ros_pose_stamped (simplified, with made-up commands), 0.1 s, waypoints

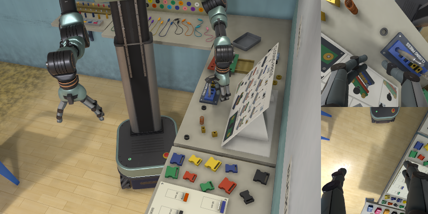R 619 -171 322, 0 0 -100, 0 100 0, 126, tips 0 -75 146, 12 74 147, -12 74 147. L 310 399 83, -2 0 -100, -96 -26 2, 32, tips 0 25 145, 12 -24 147, -12 -24 146. Base. Camera 1454 117 1102, -73 0 -68, 7 100 -8
right_pose: {position: {x: 0.6194, y: -0.1712, z: 0.3222}, orientation: {x: 0.000, y: -1.000, z: 0.001, w: 0.000}}
right_gripper: {position: 0.1261}
right_thumb: {thumb_x: 0.0000, thumb_y: -0.0749, thumb_z: 0.1456}
right_index: {index_x: 0.0115, index_y: 0.0736, index_z: 0.1467}
right_middle: {middle_x: -0.0115, middle_y: 0.0736, middle_z: 0.1467}
left_pose: {position: {x: 0.3103, y: 0.3994, z: 0.0831}, orientation: {x: 0.795, y: -0.606, z: -0.009, w: 0.008}}
left_gripper: {position: 0.0320}
left_thumb: {thumb_x: 0.0000, thumb_y: 0.0251, thumb_z: 0.1453}
left_index: {index_x: 0.0115, index_y: -0.0239, index_z: 0.1468}
left_middle: {middle_x: -0.0115, middle_y: -0.0242, middle_z: 0.1464}
base: {forward: 0.0000, left: 0.0000, turn_left: 0.000}

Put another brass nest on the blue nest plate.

right_pose: {position: {x: 0.6192, y: -0.1718, z: 0.3219}, orientation: {x: 0.000, y: -1.000, z: 0.000, w: 0.000}}
left_pose: {position: {x: 0.3883, y: 0.3624, z: 0.0730}, orientation: {x: 0.695, y: -0.718, z: -0.019, w: 0.014}}
left_gripper: {position: 0.0326}
left_thumb: {thumb_x: 0.0000, thumb_y: 0.0251, thumb_z: 0.1452}
left_index: {index_x: 0.0115, index_y: -0.0242, index_z: 0.1468}
left_middle: {middle_x: -0.0115, middle_y: -0.0245, middle_z: 0.1469}
base: {forward: 0.0000, left: 0.0003, turn_left: 0.000}
